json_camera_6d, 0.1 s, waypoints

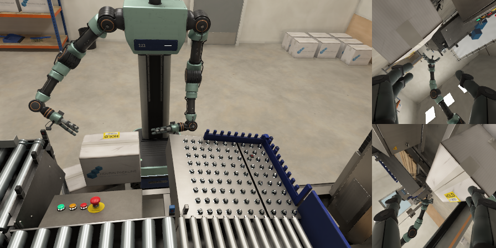R -631 34 1459, 79 57 24, -43 21 88, 126, tips 0 -75 146, 12 74 147, -12 73 147. L -189 45 1575, -94 15 -31, 30 -6 -95, 84, tips 0 52 145, 12 -50 147, -12 -50 147. Camera 1613, 7 -78 -62
{"right": {"position": [-0.631, 0.034, 1.459], "rotation": [-0.445, 0.796, -0.409, -0.425, 0.214, 0.879], "gripper": 0.126, "thumb": [0.000, -0.075, 0.146], "index": [0.012, 0.074, 0.147], "middle": [-0.012, 0.073, 0.147]}, "left": {"position": [-0.189, 0.045, 1.575], "rotation": [0.163, 0.986, -0.013, 0.302, -0.062, -0.951], "gripper": 0.084, "thumb": [0.000, 0.052, 0.145], "index": [0.012, -0.050, 0.147], "middle": [-0.012, -0.050, 0.147]}}

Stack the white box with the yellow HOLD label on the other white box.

{"right": {"position": [-0.592, 0.028, 1.460], "rotation": [-0.370, 0.882, -0.290, -0.390, 0.136, 0.911], "gripper": 0.126, "thumb": [0.000, -0.075, 0.146], "index": [0.012, 0.074, 0.147], "middle": [-0.012, 0.074, 0.146]}, "left": {"position": [-0.173, 0.046, 1.583], "rotation": [0.156, 0.987, -0.039, 0.289, -0.084, -0.954], "gripper": 0.085, "thumb": [0.000, 0.052, 0.145], "index": [0.012, -0.050, 0.147], "middle": [-0.012, -0.050, 0.147]}}
